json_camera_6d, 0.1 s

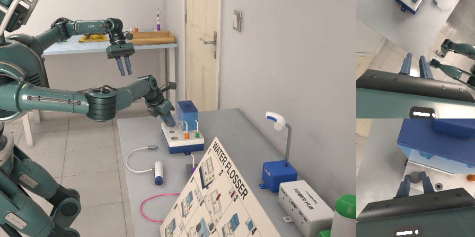R -34 14 1545, 38 66 65, 66 30 -69, 29. L -223 -198 1678, 26 97 1, -84 22 -49, 21. Base. Camera 696, -1 -92 -40
{"right": {"position": [-0.034, 0.014, 1.545], "rotation": [0.647, -0.692, 0.320, 0.658, 0.296, -0.692], "gripper": 0.029}, "left": {"position": [-0.223, -0.198, 1.678], "rotation": [0.480, -0.121, -0.869, -0.839, 0.225, -0.495], "gripper": 0.021}, "base": [0.000, 0.000, 0.000]}

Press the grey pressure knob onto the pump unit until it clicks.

{"right": {"position": [-0.034, 0.014, 1.545], "rotation": [0.647, -0.692, 0.320, 0.658, 0.295, -0.692], "gripper": 0.000}, "left": {"position": [-0.223, -0.198, 1.679], "rotation": [0.481, -0.120, -0.869, -0.839, 0.224, -0.495], "gripper": 0.021}, "base": [0.000, 0.000, 0.000]}
